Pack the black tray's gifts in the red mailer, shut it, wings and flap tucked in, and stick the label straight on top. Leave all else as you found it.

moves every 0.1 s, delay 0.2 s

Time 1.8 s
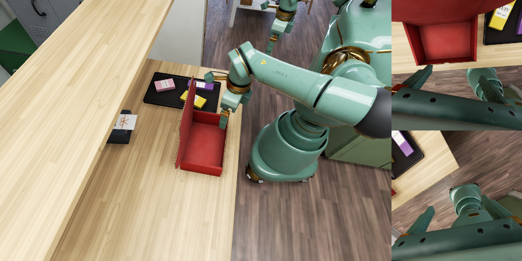C558 R586634435500600500548500588110e614569501 L534640350501600499549500587110e587572302

hold
B501502504
B503509516
R500500499 L500500499 B507518531
B510526546
B512533558
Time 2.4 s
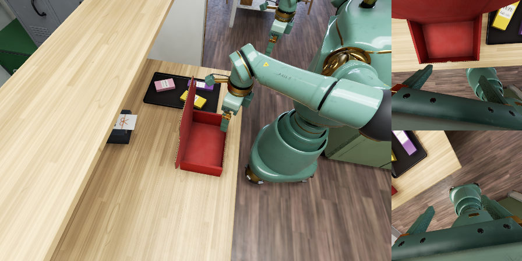C558 R583634430500600500544500590110e607569496 L534639343500600499545501589110e588572296

B513538566
B513541572
B513541573
B514540571
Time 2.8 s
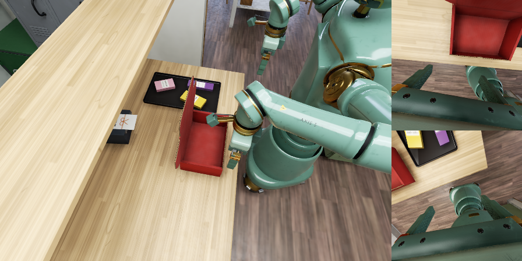C558 R568634402500600500527500596110e580569472 L537640307501600500527500596110e599572272

B513536564
B511531554
B508523540
B505515525
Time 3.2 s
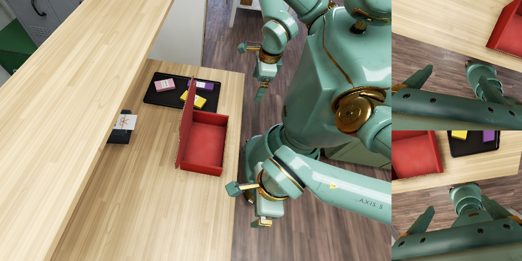C558 R559634371500600501509499600110e558569443 L546640273501600500509500600110e613572250

hold
hold
hold
hold
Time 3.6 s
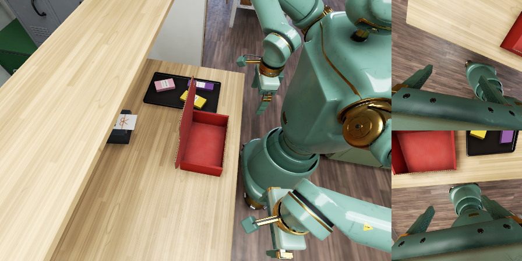C558 R558634365500600500504500600110e553569435 L549640265501600500505500600110e617572245

hold
hold
hold
R492508510500495501492
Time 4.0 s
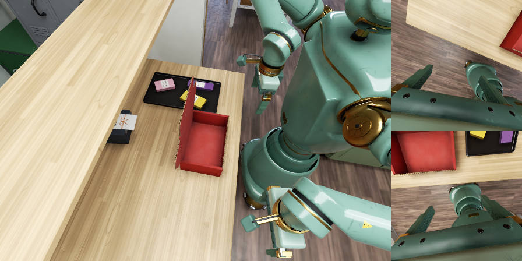C558 R558634364500600500504500600110e553569435 L549640265501600500505500600110e617572245

R483517519501489502480
R475524528501485504500
R472527532501483505487
R471530535502481505500
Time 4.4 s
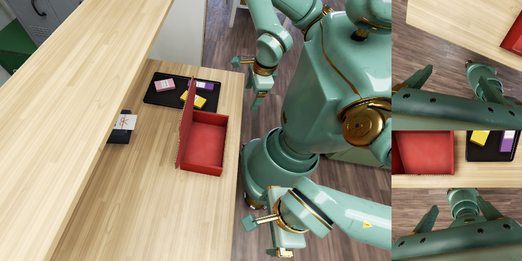C558 R552640371497600501491499600090e551575442 L549640265501600500505500600110e617572245

R470530534502481504489
R470529533502481504500
R472526532502482504494e500533533
R476521529502482505500e502531528
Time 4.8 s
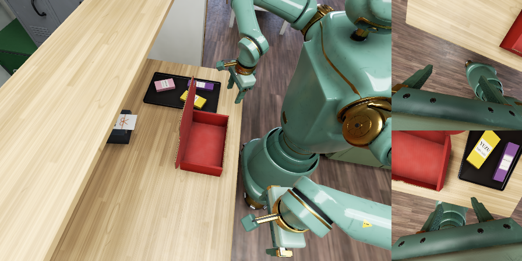C558 R538654388491600502461495592060e549588457 L549640265501600500505500600110e617572245

R479517525502481504496
R482512521503481504500
R484508518503481504500
R487505515503481503500
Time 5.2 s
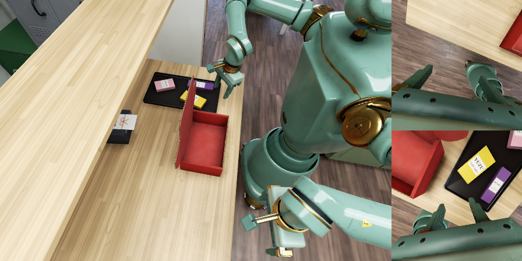C558 R530661398485599502438489578056e551600467 L549640265501600500505500600110e617572245

R489504514503481502500
R490501513503482503500
R491499512503482503500
R492498511504481503500
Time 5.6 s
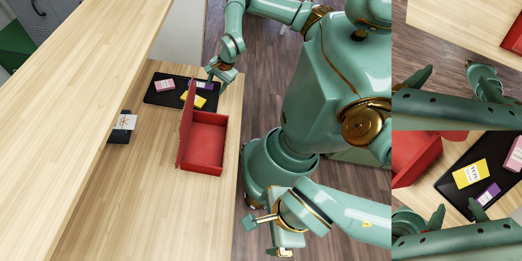C558 R526662404482598501422485560056e553604473 L549640265501600500505500600110e617572245

R492499511504481502500
R492498510504481502500
R492498510503482502500
R494498509503482502500
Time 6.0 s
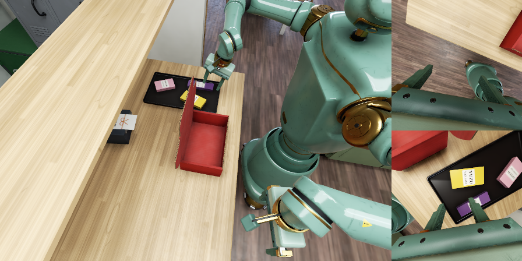C558 R523662408479598501409480535056e555607477 L549640265501600500505500600110e617572245

R494499509504481502500
R494499509504481503500
R494499508504481502500
R495499508504481502500
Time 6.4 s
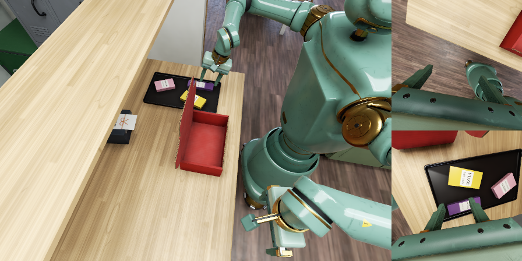C558 R520661412476597500403476508056e557609480 L549640265501600500505500600110e617572245

R495499507504482502500
R496499506505482501500
R497500506505482501500
R497500505505481501500
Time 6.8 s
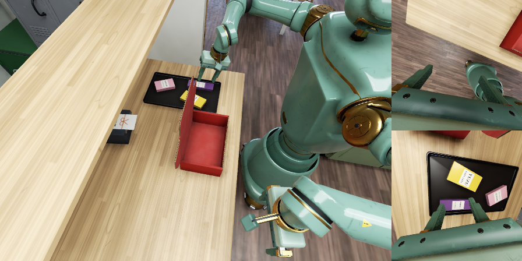C558 R518661415475597499406475476056e559611483 L549640265501600500505500600110e617572245

R498500504505481501500
R498501504505482501500
R498502504505482501500
R499501505506482501500
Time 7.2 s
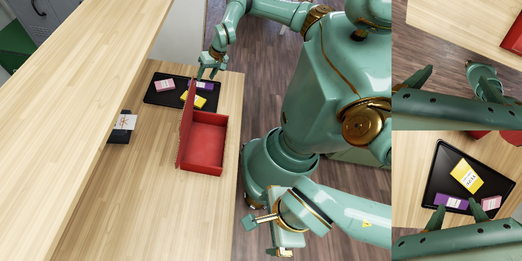C558 R517662417474596499416477450056e560613484 L549640265501600500505500600110e617572245

R499501505506481500500
R499502505506481500500e502507501
R499502505506482500500e502508501
R499502505506482500500
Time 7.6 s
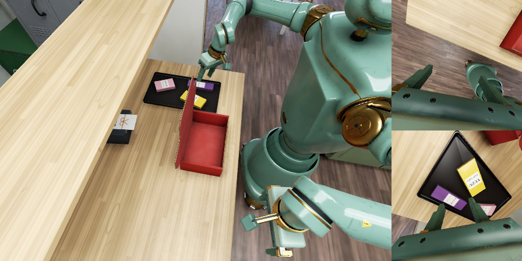C558 R516663419474597500433482428056e561615484 L549640265501600500505500600110e617572245

R499503505506482500500
R499503505506482500500
R499503506506482500500
R499502506506482500500
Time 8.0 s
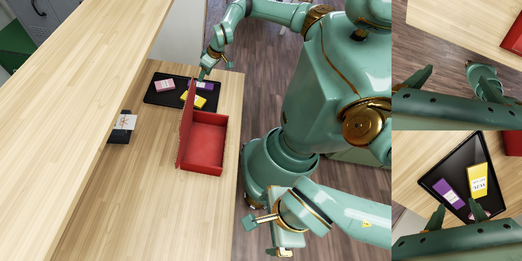C558 R516664421475597501452489413056e561617485 L549640265501600500505500600110e617572245

R499503506507482499500
R499502505506483499500
R500502504505485500500
R500501503503491500500
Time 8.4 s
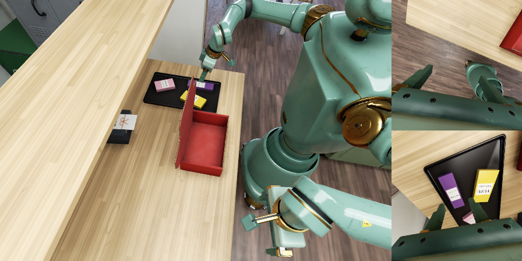C558 R515665424475597503479498402056e562618485 L549640265501600500505500600110e617572245

hold
hold
hold
hold
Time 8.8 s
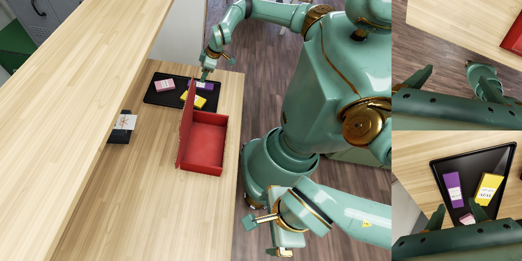C558 R515665424475597504484500401056e562618486 L549640265501600500505500600110e617572245

hold
R501499499
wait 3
R498511501500501501497
R496522502500501501495
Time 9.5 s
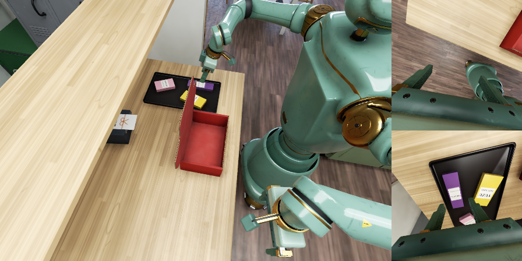C558 R515665424475597504484500401056e562618485 L549640265501600500505500600110e617572245

R496530502500502500500
R496530502
R498527501500501500500
R499520501
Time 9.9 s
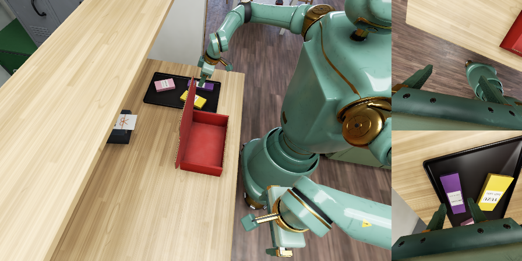C558 R513678425475597505482500402051e563625484 L549640265501600500505500600110e617572245

R500511500
hold
R501500500500500500460
R501500500500500500460
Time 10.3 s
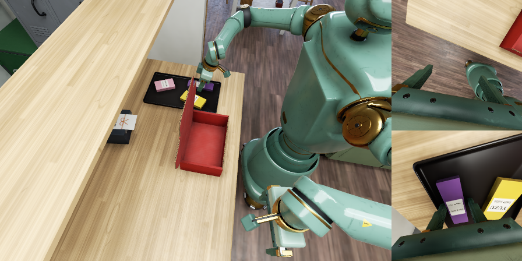C558 R513682425475597505481500402051e564628484 L549640265501600500505500600110e617572245

R500500501500500500461
hold
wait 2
R500487500
R501474499500499500500
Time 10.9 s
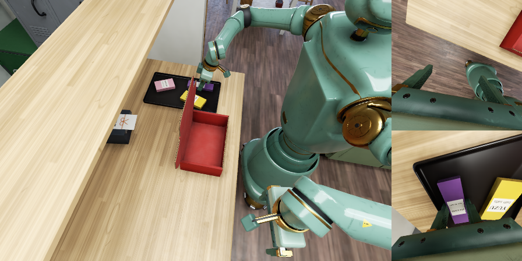C558 R513682425475597505481500402038e564628484 L549640265501600500505500600110e617572245

R504469496500493500500
R506474492500487500500
R507481490500483500500
R509488488500482500500
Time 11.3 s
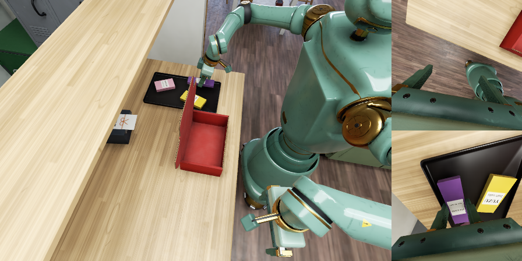C558 R514671423475597502491500400038e563623485 L549640265501600500505500600110e617572245

R510491486500481500500
R510491484500481500500
R511491481500482500500
R513491477499482500500
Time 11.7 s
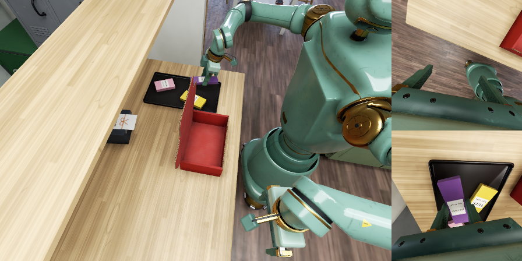C558 R518667417475597496518500402038e562622485 L549640265501600500505500600110e617572245

R514491473499481501500
R515491469499481501500
R515492466499482501500
R516492463498482500500
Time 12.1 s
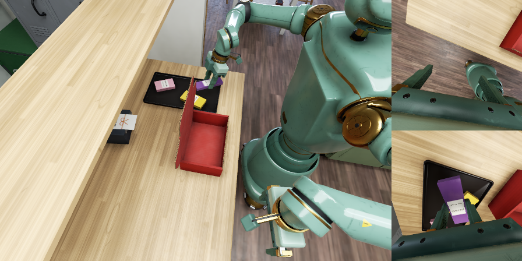C558 R523663406476596488544500410038e559622480 L549640265501600500505500600110e617572245

R515493461498481500500
R512493459499481501500
R508494457499482501500
R504495455499482500500e488507461
